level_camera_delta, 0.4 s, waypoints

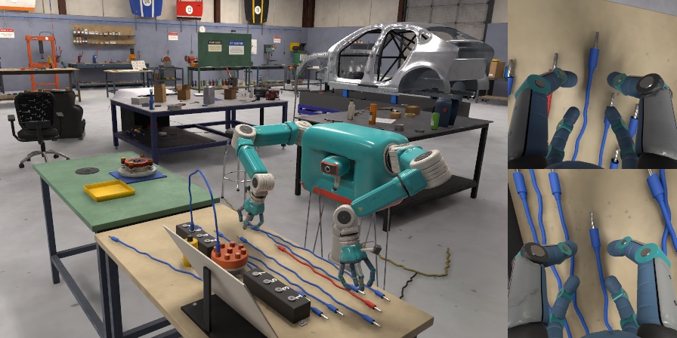R -9 705 1654, -26 92 30, 90 34 -28, 48, tips 0 -30 123, 30 0 123, 0 31 123, -31 0 124. L 335 702 1182, 21 92 -32, 0 -33 -95, 47, tips 0 30 123, 30 0 123, 0 -31 123, -30 0 123. Base. Camera 803, 1 28 96, 100 -2 0

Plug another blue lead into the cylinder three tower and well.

R497540509520483499499t500500500i499500500m500500500r500500500 L518542481492518479499t500500500i499500499m500500500r499500500
